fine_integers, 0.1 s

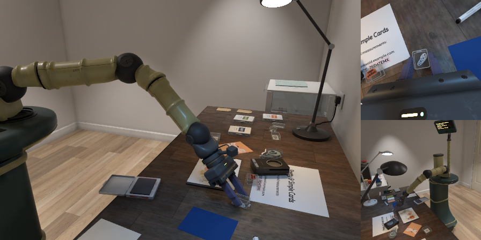R 162 -740 770, -15 -64 -75, -97 23 0, 37. Camera -503 -806 1239, 88 34 -33, 35 -94 -1
16163,-73979,77039,15653,-19683,5887,3695

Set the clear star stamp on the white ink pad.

16102,-73583,78696,15642,-19685,5892,2205
